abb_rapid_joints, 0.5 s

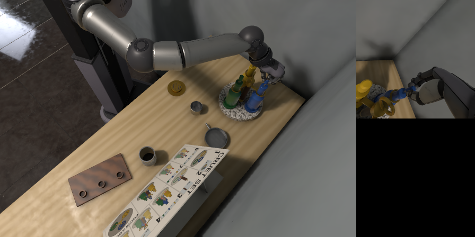R joints 89 32 93 66 66 59 -140, 687 -127 222, 5 4 -100, 100 1 5, 5, tips 13 30 104, 20 46 105, 6 49 105, -8 36 47. Torso joints 832. Base. Camera 540 -645 873, -13 40 -91, 95 32 0
MoveAbsJ [89.3,32.2,93.2,66.1,65.6,58.9,-139.8], vmax, fine, tool0;
g_MoveTo 5.3;
Set_thumb [12.8,29.8,104.1];
Set_index [20.4,46.4,104.9];
Set_middle [5.8,49.0,104.9];
Set_ring [-8.3,35.7,47.3];
Set_torso [831.5];
Set_base [0.0,0.0,0.0];

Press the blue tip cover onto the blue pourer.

MoveAbsJ [87.7,31.4,92.4,64.5,65.0,56.8,-139.8], vmax, fine, tool0;
g_MoveTo 0.0;
Set_thumb [17.8,52.8,94.1];
Set_index [17.6,34.1,99.7];
Set_middle [4.6,37.9,99.3];
Set_ring [-8.3,35.7,47.2];
